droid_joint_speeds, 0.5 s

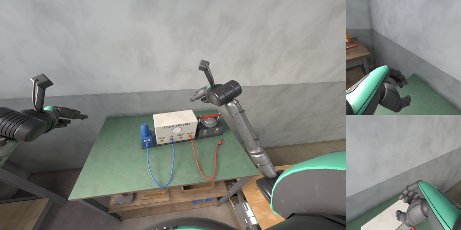R joints 14 28 -6 131 7 -89 88, 505 -234 1210, 59 40 -70, 57 -82 1, 27, tips 15 26 124, 24 68 126, 6 68 125, -10 40 66, -22 39 60. L joints 19 45 -15 130 17 -85 104, 508 246 1203, 58 -42 -70, -58 -82 1, 27, tips 15 -26 124, 23 -68 126, 6 -68 125, -10 -40 66, -22 -39 59. Torso joints 433. Base. Camera 85 -13 1501, 73 -20 -65, -26 -96 1

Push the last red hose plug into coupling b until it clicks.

[0.04, -0.02, -0.06, -0.01, -0.04, -0.03, 0.02, 0.72, 0.000, 0.000, 0.000, 0.000, 0.000, 0.000, 0.000, 0.000, 0.000, 0.000, 0.000, 0.000, 0.000, 0.000, 0.000, -0.04, 0.03, 0.05, -0.02, 0.04, 0.05, -0.01, 0.71, 0.000, 0.000, 0.000, 0.000, 0.000, 0.000, 0.000, 0.000, 0.000, 0.000, 0.000, 0.000, 0.000, 0.000, 0.000, 0.000, -0.001, -0.004, -0.003]
